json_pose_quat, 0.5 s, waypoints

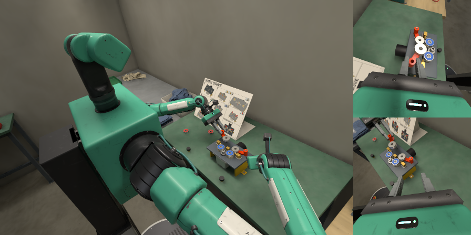R 493 -224 197, 41 62 -66, 83 -56 0, 50. L 563 49 151, 3 -75 -66, -100 -4 0, 18. Base. Camera -4 -575 851, 37 74 -56, 82 -54 -18
{"right": {"position": [0.493, -0.224, 0.197], "rotation": [0.195, -0.805, -0.429, -0.360], "gripper": 0.050}, "left": {"position": [0.563, 0.049, 0.151], "rotation": [0.287, 0.657, -0.629, 0.300], "gripper": 0.018}, "base": [0.000, 0.000, 0.000]}

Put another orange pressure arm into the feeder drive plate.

{"left": {"position": [0.561, 0.050, 0.141], "gripper": 0.010}, "base": [0.000, -0.001, 0.000]}
